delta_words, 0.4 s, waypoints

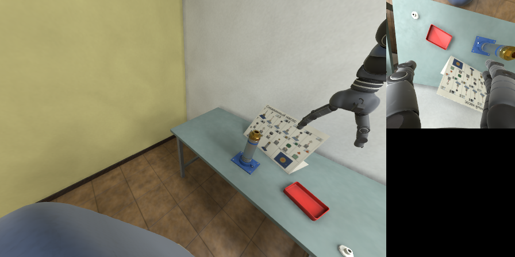R 548 331 408, 0 100 0, -75 0 66, 152, tips 0 -92 177, 15 90 178, -15 90 178. Base. Head 41 37. Camera 714, 0 60 80, 100 0 0

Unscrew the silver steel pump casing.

R right 1 near 1 tipaway 0t500500500i500500500m500500500 B474510553
